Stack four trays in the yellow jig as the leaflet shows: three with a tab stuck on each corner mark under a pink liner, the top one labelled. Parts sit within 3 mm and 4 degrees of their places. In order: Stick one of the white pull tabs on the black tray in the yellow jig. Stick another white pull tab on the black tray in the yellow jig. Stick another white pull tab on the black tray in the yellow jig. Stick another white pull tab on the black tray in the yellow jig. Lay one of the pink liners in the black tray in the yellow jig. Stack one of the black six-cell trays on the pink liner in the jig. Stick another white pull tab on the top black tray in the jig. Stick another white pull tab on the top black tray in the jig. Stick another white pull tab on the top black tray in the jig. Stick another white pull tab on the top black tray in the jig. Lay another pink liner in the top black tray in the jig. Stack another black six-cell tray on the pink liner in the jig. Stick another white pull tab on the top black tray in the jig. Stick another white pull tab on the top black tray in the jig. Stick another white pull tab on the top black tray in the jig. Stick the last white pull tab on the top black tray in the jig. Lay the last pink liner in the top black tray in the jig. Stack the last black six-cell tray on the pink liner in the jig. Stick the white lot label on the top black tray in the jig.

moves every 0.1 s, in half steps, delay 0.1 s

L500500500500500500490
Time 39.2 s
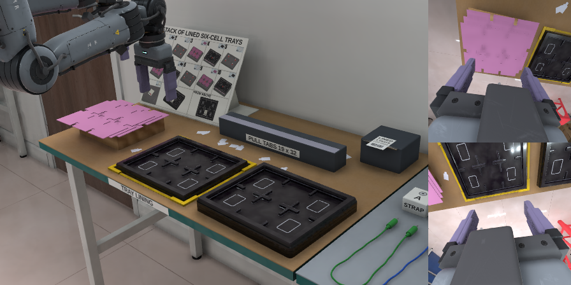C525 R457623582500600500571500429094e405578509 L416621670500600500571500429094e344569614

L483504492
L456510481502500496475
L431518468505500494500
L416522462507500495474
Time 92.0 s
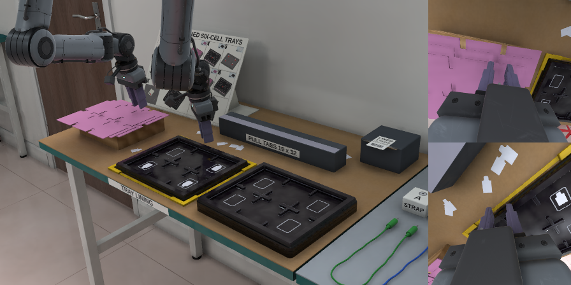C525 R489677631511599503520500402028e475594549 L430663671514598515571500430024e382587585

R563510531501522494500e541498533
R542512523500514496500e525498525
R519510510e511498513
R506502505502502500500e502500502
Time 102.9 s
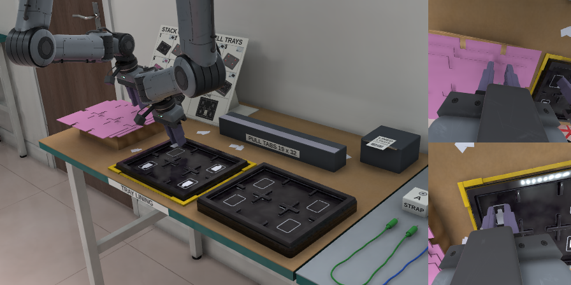C525 R463678628520596520571500429019e487596542 L430663671514598515571500429024e382587585

R498524500
R498524500
R500516498
R500510500
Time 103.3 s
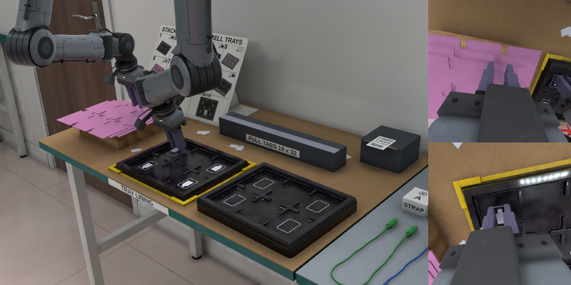C525 R463683628520596519571499429019e485596543 L430663671514598515571500429024e382587585

R500506500500498500510
R500502500500498500506
hold
R500500500
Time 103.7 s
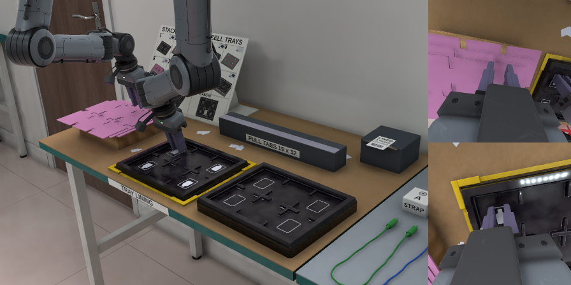C525 R463684628520596519571500430025e484596543 L430663671514598515571500429024e382587585

hold
hold
R498500498498502502500
R487496489489502511500
R480494480482500518500
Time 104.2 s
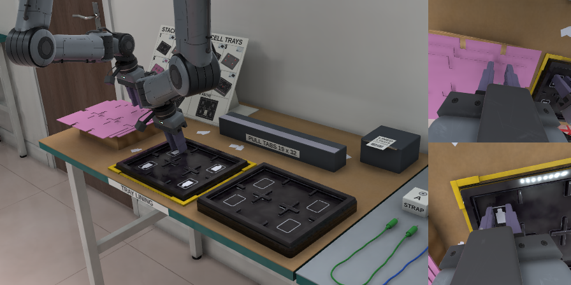C525 R462683627516597516571500429025e483596542 L430663671514598515571500429024e382587585

R486494484486498515500
hold
hold
R500502500500500500488
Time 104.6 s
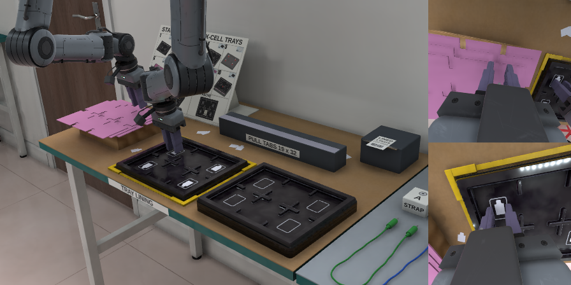C525 R460683625510599510571500430025e481596540 L430663671514598515571500430024e382587585

hold
R500500500
hold
hold
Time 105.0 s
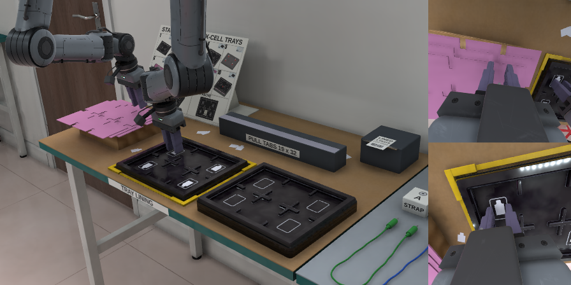C525 R460683625510599510571500430013e481596540 L430663671514598515571500430024e382587585

hold
R500500500498500502500
R502506502489500511500
R502512500480500518500
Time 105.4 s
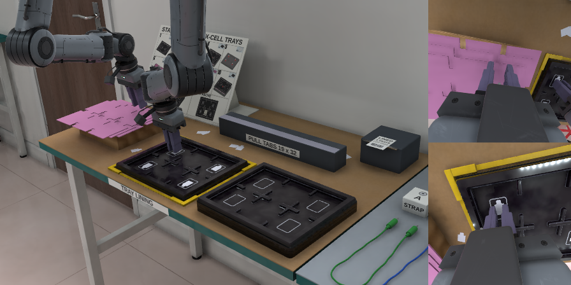C525 R460683625506600506571500430013e479596541 L430663670514598515571500429024e382587585

R500514500485500512500
R498514500
R498510498
hold
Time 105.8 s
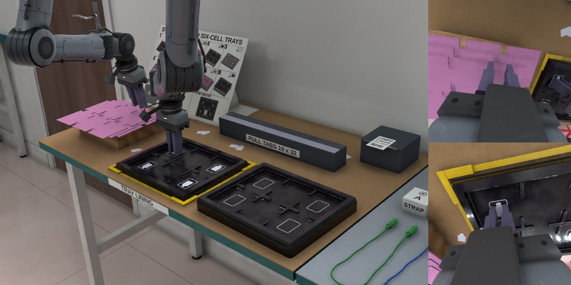C525 R460685625500600499571499430013e476595544 L431663671514598515571500429024e382587585

hold
hold
Le489500505
Le478502514
R500504496500502502520 L490496499500500498514e479498506
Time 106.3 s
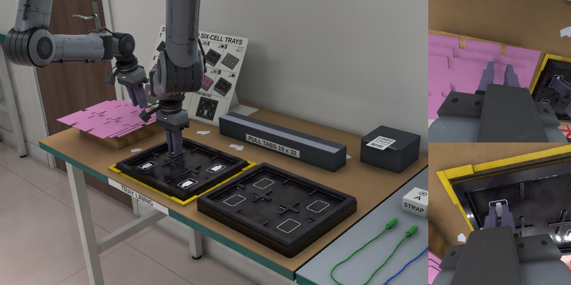C525 R460685625501600499571499430013e476595544 L431663671514598515571500430024e380587587

R501488494 L478488496502500496500e494492483
R510472483502500500500 L461486490504498496500e500482466
R526466469 L441492483507498495500e482474462
R542472450 L424496479509498491500e449466470
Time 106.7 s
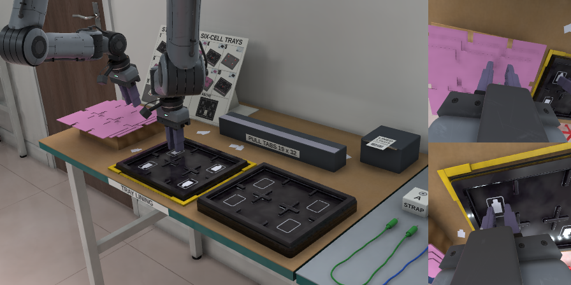C525 R463680621500600500571500430033e479596537 L422661669517597518572500430039e377583581

R551480435 L416500479509498491500e445462472
R561486422500502500500 L424502481507498491500
R570490417 L445506486505498492500
R572492417 L467506492504498496500
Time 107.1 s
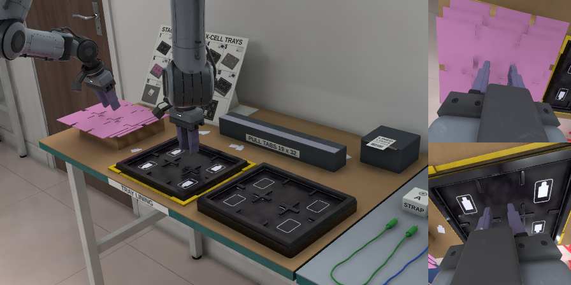C525 R476676605500600500570501429033e483595519 L406661665523594524573499431038e368576575

R570492417 L484502498
R570492417
R570492417
R567492419
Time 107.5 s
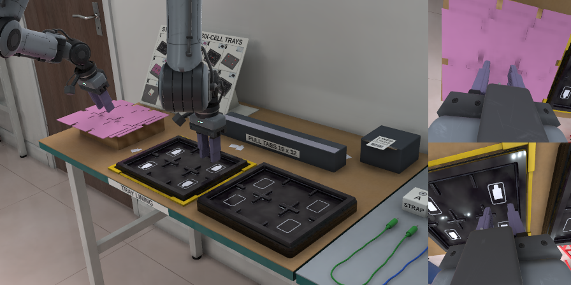C525 R491674586499600501570501429033e479590501 L404661665523594525573500432038e367575574

R565494419498502500500 L500500500
R567496419
R569498421e446476478
R569500419500500498500
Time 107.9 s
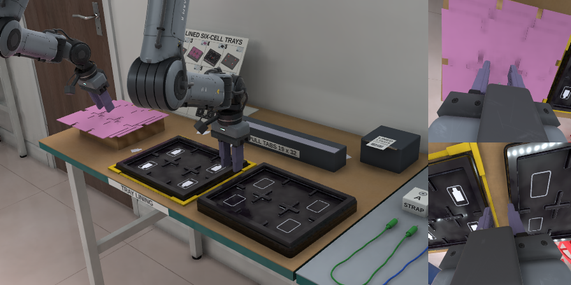C525 R505673568499600500570501429033e466584494 L404661665523594525573500432038e367575574

R572500415
R570500415
R570500417500502500500
R572498417
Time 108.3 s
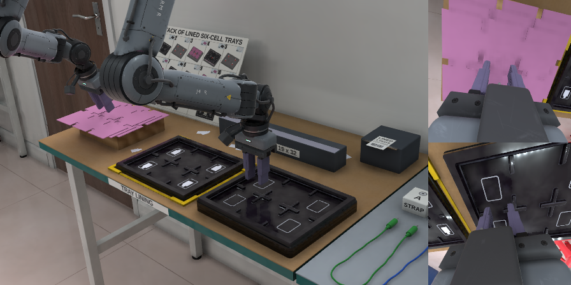C525 R520673549500600501570501428033e455583500 L404661665523594525573500432038e367575574

R570498415
R570500415
R570500415498502500500
R570498417
